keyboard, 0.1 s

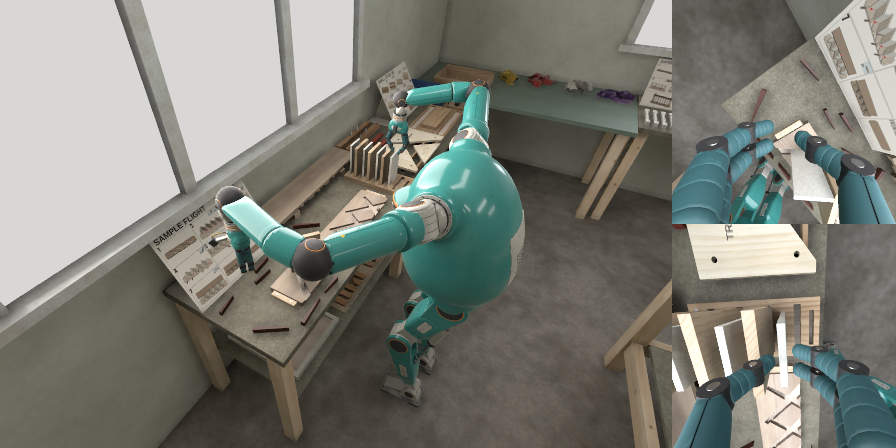R 270 862 1525, 0 100 1, 86 1 -52, 18, tips 0 -18 146, 12 17 146, -12 17 147. L -276 812 766, 0 100 -1, -38 1 92, 22, tips 0 20 145, 12 -19 146, -12 -19 146. Base. Camera 1064, 0 65 76, 100 1 0

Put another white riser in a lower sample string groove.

R> f5
